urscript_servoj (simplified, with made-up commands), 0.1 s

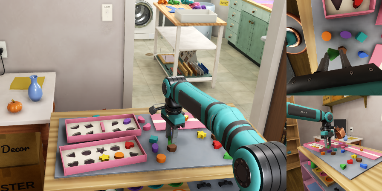R joints -15 -3 101 0 81 82, 613 145 95, 0 -1 -100, 92 40 0, 33. Base. Camera -560 338 852, 90 -5 -44, -4 -100 4
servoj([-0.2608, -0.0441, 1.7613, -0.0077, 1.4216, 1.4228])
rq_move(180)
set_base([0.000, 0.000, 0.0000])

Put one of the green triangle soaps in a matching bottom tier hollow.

servoj([-0.3742, -0.0178, 1.7349, 0.0009, 1.4235, 1.3953])
rq_move(200)
